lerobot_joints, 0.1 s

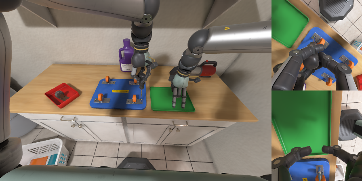R joints 130 36 -127 110 -68 26 -21, 506 -215 123, 0 1 -100, -100 1 0, 20, tips 0 -20 129, 23 102 129, 0 18 131, -23 99 132. L joints 136 5 -117 89 -67 48 116, 504 -9 233, -4 -2 -100, -55 84 1, 24, tips 0 10 145, 23 7 141, 0 -32 146, -23 10 141. Torso joints 697. Base. Camera 134 2 544, 68 3 -74, 4 -100 0
{"right_j1.pos": 130.1, "right_j2.pos": 36.4, "right_j3.pos": -127.3, "right_j4.pos": 110.4, "right_j5.pos": -67.8, "right_j6.pos": 25.7, "right_j7.pos": -20.8, "right_grip.pos": 16, "right_thumb_x.pos": 0.0, "right_thumb_y.pos": -19.9, "right_thumb_z.pos": 129.2, "right_index_x.pos": 23.0, "right_index_y.pos": 102.5, "right_index_z.pos": 129.2, "right_middle_x.pos": 0.0, "right_middle_y.pos": 18.0, "right_middle_z.pos": 130.7, "right_ring_x.pos": -23.0, "right_ring_y.pos": 99.3, "right_ring_z.pos": 132.1, "left_j1.pos": 135.5, "left_j2.pos": 4.6, "left_j3.pos": -117.1, "left_j4.pos": 89.0, "left_j5.pos": -67.3, "left_j6.pos": 48.2, "left_j7.pos": 116.3, "left_grip.pos": 19, "left_thumb_x.pos": 0.0, "left_thumb_y.pos": 10.2, "left_thumb_z.pos": 144.6, "left_index_x.pos": 23.0, "left_index_y.pos": 6.8, "left_index_z.pos": 141.4, "left_middle_x.pos": 0.0, "left_middle_y.pos": -31.5, "left_middle_z.pos": 146.0, "left_ring_x.pos": -23.0, "left_ring_y.pos": 9.7, "left_ring_z.pos": 141.4, "t1.pos": 697.5, "forward.pos": 0.0, "left.pos": 0.0, "turn_left.pos": 0.0}

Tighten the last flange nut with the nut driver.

{"right_j1.pos": 130.1, "right_j2.pos": 36.3, "right_j3.pos": -127.3, "right_j4.pos": 110.3, "right_j5.pos": -67.8, "right_j6.pos": 25.7, "right_j7.pos": -20.9, "right_grip.pos": 16, "right_thumb_x.pos": 0.0, "right_thumb_y.pos": -20.3, "right_thumb_z.pos": 129.3, "right_index_x.pos": 23.0, "right_index_y.pos": 102.7, "right_index_z.pos": 129.2, "right_middle_x.pos": 0.0, "right_middle_y.pos": 17.7, "right_middle_z.pos": 130.7, "right_ring_x.pos": -23.0, "right_ring_y.pos": 103.4, "right_ring_z.pos": 128.0, "left_j1.pos": 138.5, "left_j2.pos": 1.7, "left_j3.pos": -122.8, "left_j4.pos": 88.7, "left_j5.pos": -61.4, "left_j6.pos": 51.7, "left_j7.pos": 92.5, "left_grip.pos": 7, "left_thumb_x.pos": 0.0, "left_thumb_y.pos": -2.9, "left_thumb_z.pos": 138.6, "left_index_x.pos": 23.0, "left_index_y.pos": 5.9, "left_index_z.pos": 141.3, "left_middle_x.pos": 0.0, "left_middle_y.pos": -6.9, "left_middle_z.pos": 139.1, "left_ring_x.pos": -23.0, "left_ring_y.pos": 9.8, "left_ring_z.pos": 140.8, "t1.pos": 697.0, "forward.pos": 0.0, "left.pos": 0.1, "turn_left.pos": 0.0}
